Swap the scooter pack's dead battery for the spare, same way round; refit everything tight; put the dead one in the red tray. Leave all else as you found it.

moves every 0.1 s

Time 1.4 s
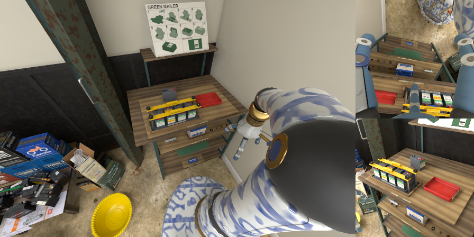C548 R571631328500600501400500494142t500418647i571541647m429541647e538536261

hold
B502499502
B508496506
B516491511
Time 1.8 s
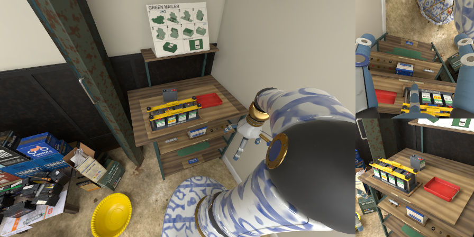C548 R571631329500600501400500495142t500418647i571541647m429541647e538536260

B523487516
B530483522
B537480527
B542477530
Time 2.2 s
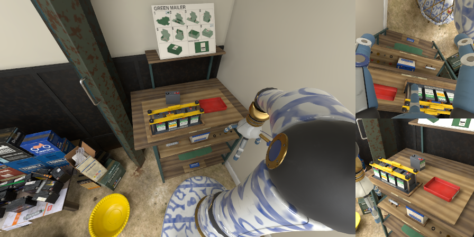C548 R571631328500600501400500495142t500418647i571541647m429541647e537536259

B546475533
B548474534
B550474536
B549474535
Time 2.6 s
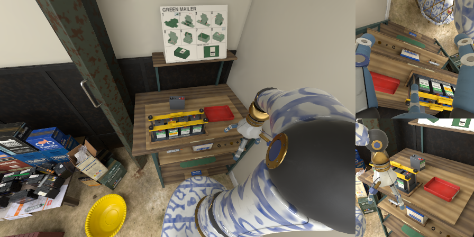C548 R571631328500600501400500495142t500418647i571541647m429541647e536536258

B548474534
B545476532
B541478529
B535481526
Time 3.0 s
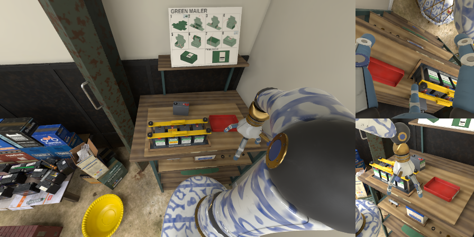C548 R571631328500600501400500495142t500418647i571541647m429541647e537536259

B529484521
B522488516
B514492510
B506496505
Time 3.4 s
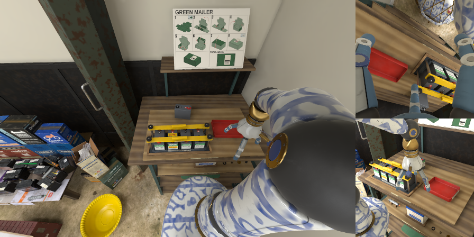C549 R571631328500600501400500495142t500418647i571541647m429541647e537536260

hold
hold
hold
hold
R494501504500517500500t500505500i496498500m504498500
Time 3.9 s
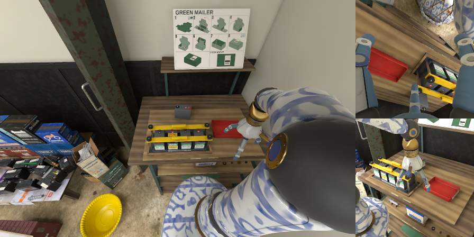C548 R571631328500600501400500495142t500418647i571541647m429541647e538536261

R489501507500536500500t500510500i491495500m509495500
R487502508500549500500t500511500i490494500m510494500
R489502507500554500500t500510500i491495500m509495500
R490501507500557500500t500507500i491495500m509495500
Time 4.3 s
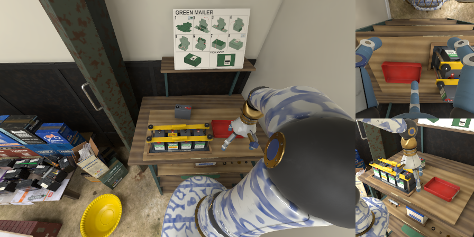C548 R566632331500600501416500555122t500431647i560535647m440534647e538536262

R490501507500557500500t500505500i491495500m509495500
R489501507500557500500t500505500i491495500m509495500
R489501507500558500500t500506500i491495500m509495500
R489501507500558500500t500507500i491494500m509495500
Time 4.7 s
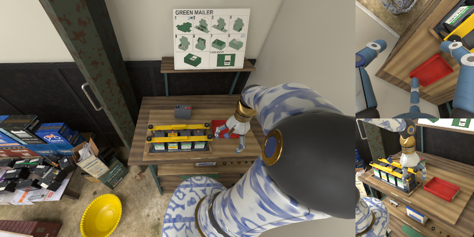C548 R562632334501600500485500599100t500438647i549528647m451528647e538536264

R490502506500557500500t500508500i491494500m509494500
R490502507500557500500t500508500i490494500m510494500
R490501507500558500500t500508500i490494500m510494500
R489501507500558499500t500508500i489494500m511494500
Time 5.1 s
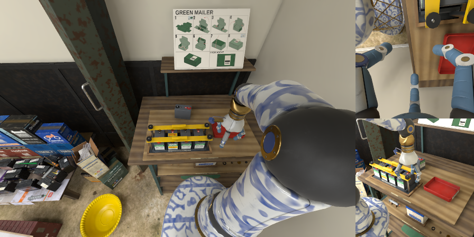C548 R557633337500600499563500578076t500448647i537521647m463521647e538536266

R489501506500558499500t500509500i489494500m511494500
R489502507501558500500t500512499i489494499m511494499
R490502507501557500500t500512499i495497499m505497499
R490501507501558499500t500512500i495497500m505497500
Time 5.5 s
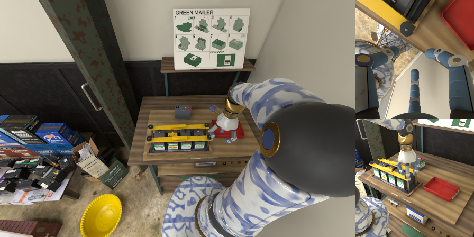C548 R553634340500600499600500506049t500462646i526515647m474515647e539536268

R490501507500558499500t500512500i497498500
R489501506501557500500t500503499i494497498m506497498
R489502507501557500500t500515495i479488490m521488490
R489503507500558499500t500503500i500500501m500500501
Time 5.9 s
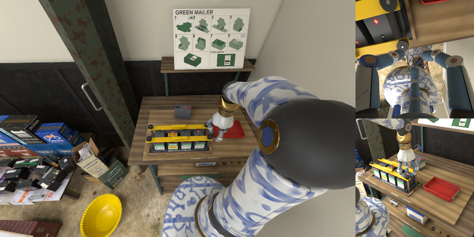C548 R548634342500600500572500430028t500473645i517510644m483510644e539536270

R488505508500555499500t500510497i491495496m510494496
R490508507500536500500t500496502i510506504m490506504
R492509504501516500500t500496502
R496506502
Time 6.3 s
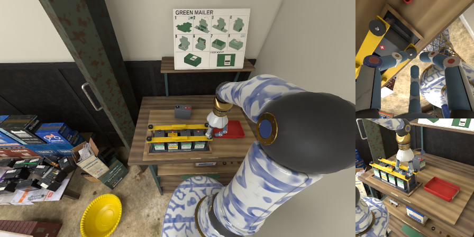C548 R544637345500600500527500404024t500477645i516510644m484509644e540537273

R498502501500501500500
R500500500
hold
hold
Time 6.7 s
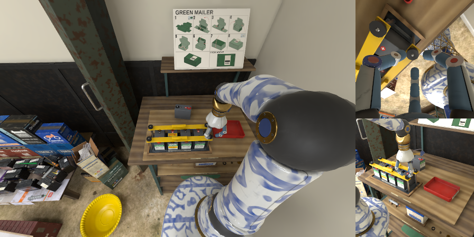C548 R543638345500600500524500403035t500474646i522513646m478513646e540537274

hold
R499506502
R497512503
R497514502
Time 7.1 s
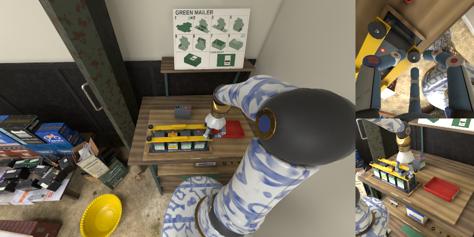C548 R542641346500600500524500403035t500474647i522513646m478513646e541537275

R499511501
R500508500
R500505500
hold
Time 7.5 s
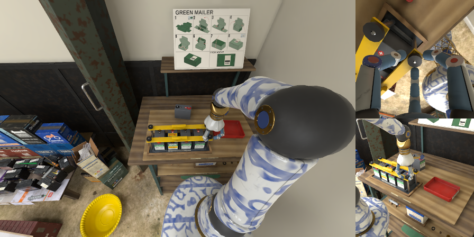C548 R542644346500600500524500403036t500474647i522513646m478513646e542537278

hold
hold
R500500500500499500500t500505500i497498500m504498500
R500500500500498500500
R500500500500496500500t500505500i496498500m504498500
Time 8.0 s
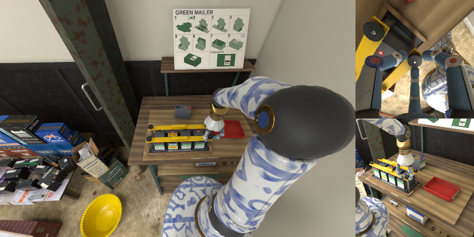C548 R542644346500600500526500403030t500478647i520512646m480512646e541538278

R501499500500492500500t500505500i496498500m504497500
R500499500500473500500i496498500
R500500500500452500500t500502499i498499499m503498499
R500500500500440501500t500505497i494496497m509496496
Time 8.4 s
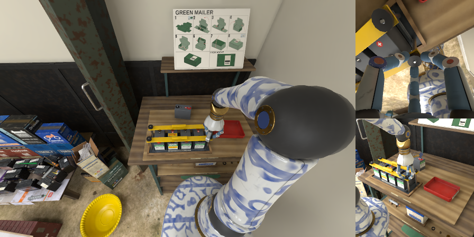C548 R542644346500600500551500414024t500481647i517511647m482510647e542537278

R500500500500439501500t500510495i489492494m514494493
R500500500500438501500t500512494i486490492m517492491
R500499500500439500500t500512494i486490492e505500500
R500499500500439500500i487490492m516492491
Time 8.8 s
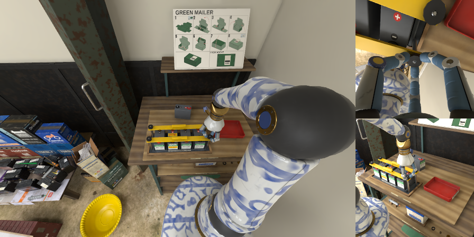C548 R542644346500600500599500485021t500482646i515510646m484510646e542537277

R501499500500438501500
R500499500500438501500
R500499500500438500500
R500499500500438500500
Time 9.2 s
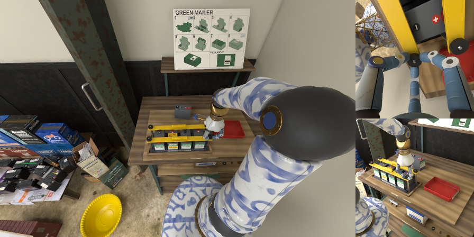C548 R542644346500600501566499575021t500481646i516510645m484509646e543537277

R500499500499439500500
R500499500499438500500
R500499500500438500500
R501499500500438501500
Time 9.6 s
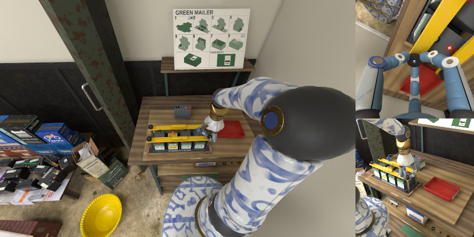C548 R542644346500600501483499598021t500481646i516510645m484509646e544538277

R501500500499439501500
R501500500499439500500
R500499500500438500500i487489492m514492492
R500499500500438500500e505501499
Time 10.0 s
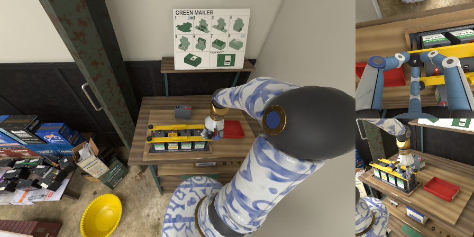C548 R542644346500600500412500548021t500482646i516510645m485510645e545538277

R501499500500439500500
R501499500500438501500
R500500500500438501500
R501500500500438500500
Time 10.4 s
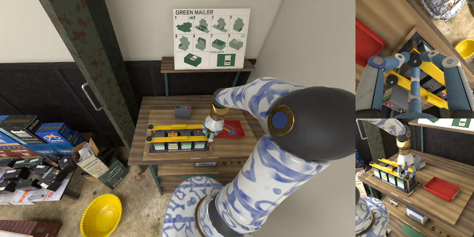C548 R542644346500600500404500473021t500482645i516510645m485510645e547538277

R501499500500438500500
R501499500500439500500m514490492
R501500500500443500500
R501500500500463500500e506501500
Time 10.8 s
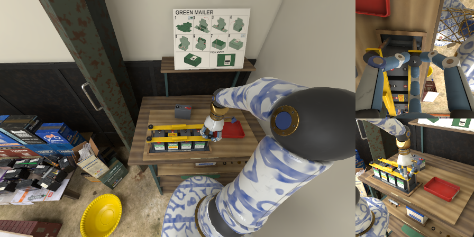C548 R542644346500600500469500405021t500482645i516510645m484510646e548538277

hold
hold
R500499501500500500500
hold
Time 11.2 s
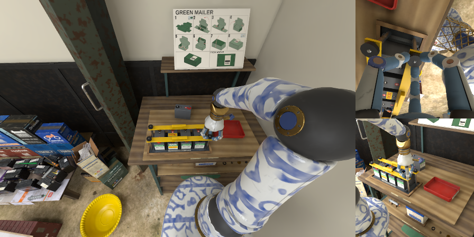C548 R542644346500600500482500402021t500482645i516510645m484510646e549538277

Rt500509496i490491494m511493494
R501500501500502500500t500503499i496497498m504497498
R501500501500507500500t500499500i501500500m499500500
R501500500500527500500t500499500i501500500m499500500
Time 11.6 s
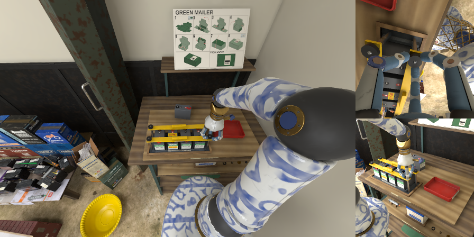C548 R542644346500600500474500403024t500481646i517511646m483511646e549538278

R500500500500548500500t500498500i501501500m499500500
R500500500500560499500t500498500i502501500m498500500
R500500500500562499500t500497500
R500499500500562499500i502501500
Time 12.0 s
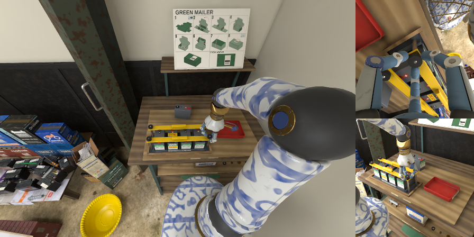C548 R542644346500600500411500455029t500478646i519511646m481512646e547538277

R500499500500562500500
R500500500501562500500t500499500m498501500
R500500500500562499500t500498500i502501500
R500500500500562499500i502501501
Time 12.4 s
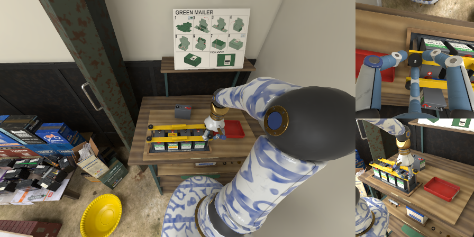C548 R542644346500600500405500532032t500476646i520512646m480512646e545538277

R500500500500561500500m498500501
R500500500500561500500t500499501
R500500500500562500500m499500500
R500500500500562500500
